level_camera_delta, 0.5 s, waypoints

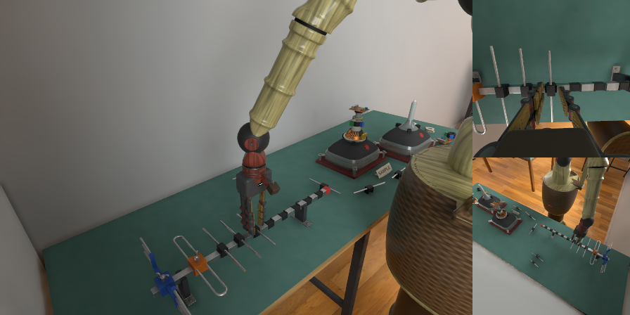R 27 567 653, -1 100 0, 80 1 61, 34. Base. Camera 1432, -2 47 88, 100 5 0

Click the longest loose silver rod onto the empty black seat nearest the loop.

R502487501500499500500 B500500500
